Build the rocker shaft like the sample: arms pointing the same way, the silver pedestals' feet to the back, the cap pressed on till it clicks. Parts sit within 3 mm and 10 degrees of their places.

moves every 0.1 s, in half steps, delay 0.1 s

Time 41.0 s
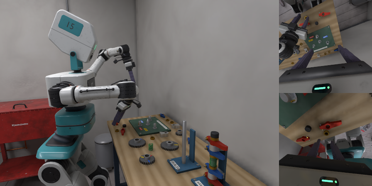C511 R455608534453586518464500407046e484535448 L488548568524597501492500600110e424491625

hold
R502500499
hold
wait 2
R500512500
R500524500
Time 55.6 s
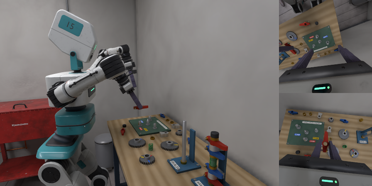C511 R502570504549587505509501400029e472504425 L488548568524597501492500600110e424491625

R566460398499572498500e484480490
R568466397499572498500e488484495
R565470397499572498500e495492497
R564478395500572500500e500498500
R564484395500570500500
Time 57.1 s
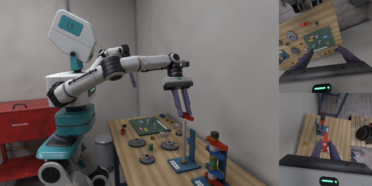C511 R548562432515587452404500470029e474508426 L488548568524597501492500600110e424491625

hold
hold
hold
R500510500
R502518499500502500500
R502522499
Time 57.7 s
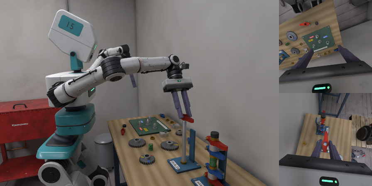C511 R548564432515587452404500471029e474509425 L488548568524597501492500600110e424491625

R501518502
R500512500
hold
hold
hold
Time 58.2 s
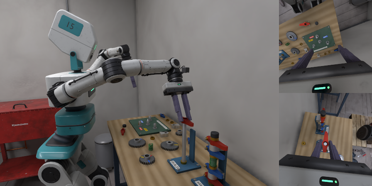C511 R548567432514587452404500471029e475510425 L488548568524597501492500600110e424491625

R502516499
R502534499
R502562499
R502584499
R502598499
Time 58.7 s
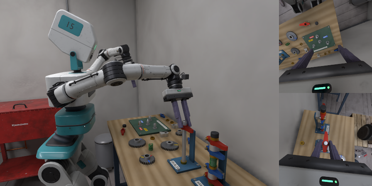C511 R548579432515587452404500471030e476515423 L488548568524597501492500600110e424491625

R502598499
R500596500
R500596500
R500590500
R498576501
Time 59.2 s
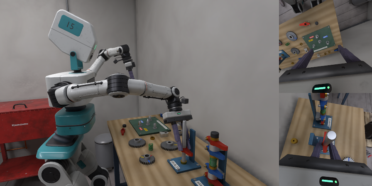C511 R548606432514587452404500471029e479527424 L488548568524597501492500600110e424491625

R498552501
R500532500500500500512e502510506
R500516500
hold
hold
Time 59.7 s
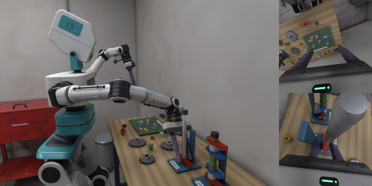C511 R548614432514586452404500471041e480531425 L488548568524597501492500600110e424491625

R500496503
R498484510
R492472522
R486464548
R476456572500498500500
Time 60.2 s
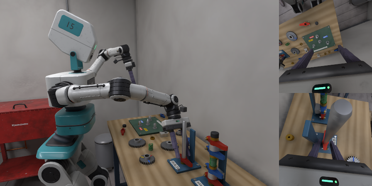C511 R546609438515587452404500471041e480528426 L488548568524597501492500600110e424491625

R472436570503492503500
R472418554505484509540
R474402537509466514540
R474392525511448519540
R472386516514438523540
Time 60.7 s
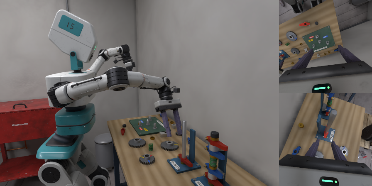C511 R539586452518591461415494447075e476515423 L488548568524597501492500600110e424491625

R467388514514434520535
R454396517513432515500
R437410521513432513500e452466446
R415436523510432509500
R398460525511432507500
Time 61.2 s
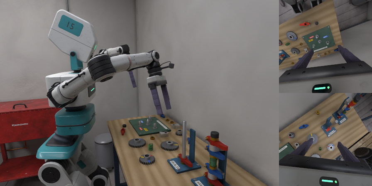C511 R524560457523596486466494406110e463506407 L488548568524597501492501600110e424491625

R390476527508438504500
R390480527508446501500
R410470520506466501500
R436460514503484503500e477482491
R462466511
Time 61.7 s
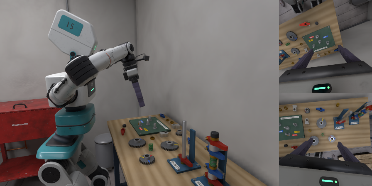C511 R498551463525597502507500400110e452506395 L488548568524597501492500600110e424491625

R480478507500500503500
R491490502
hold
hold
hold
R500494500 L500496500
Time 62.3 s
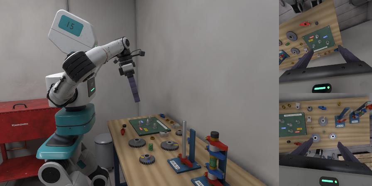C511 R495548464524597502507500400110e451504396 L488548568524597501492500600110e424491625

R500482500e500482500 L500482500e500482500
R500466500e500464500 L500466500e500464500
R500456500e500456500 L500456500e500456500
R500456500e500458500 L500456500e500458500
R500460500e500460500 L500460500e500460500
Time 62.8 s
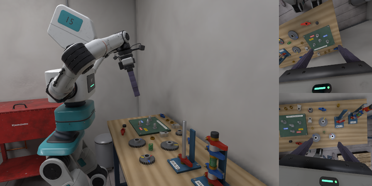C511 R495539464524597502507500400110e451495396 L488539568524597501492500600110e424482625

R500474500e500470497 L500474500e501468502
hold
hold
hold
hold
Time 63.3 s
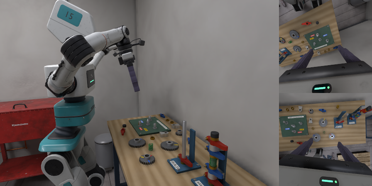C511 R495535464524597502507500400110e451492396 L488536568524597501492500600110e424478625

hold
B499500498
B500500492
B500500481
B500500469
R500500497 L500500497 B500500458
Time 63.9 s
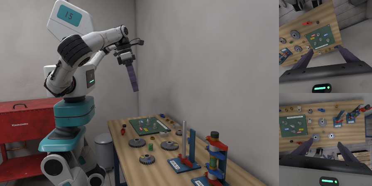C511 R493535459524597501503500400110e445492393 L490536564524597500496500600110e430478623

L500500497502502499500 B500500449
B500500441
R499500498 B500500434
B500500429
B500500425
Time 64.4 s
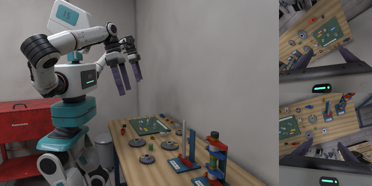C511 R480535438524597496481500402110e416492383 L500536541524597496519500598110e456478610

B500500423
B500500423
B500500425
B500500428
B500500433
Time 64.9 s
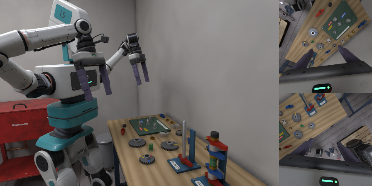C511 R456535415522597489454500411110e379492381 L505536508522597489547500588110e482478587

R500500500 B500500439
B500500447
B500500456
B500500467
R501500502 B500500478
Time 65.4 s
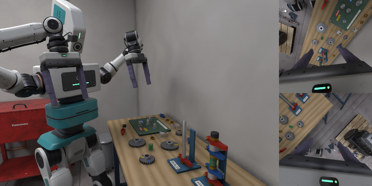C511 R435535403519597485436500423110e355492385 L502536484519597485564500577110e495478568

B500500489
R503500500 L500500503
R503500500
L501500502
hold
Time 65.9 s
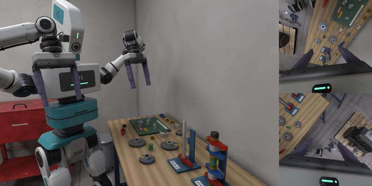C511 R432535402518597484434500425110e353492386 L501536481519597484566500575110e496478566

hold
R500514500 L509510511500500500460
R500528500 L520524525500498500460e515530521
R501544502 L539546543500492497460e523552538
R501552502 L555562561502484496500
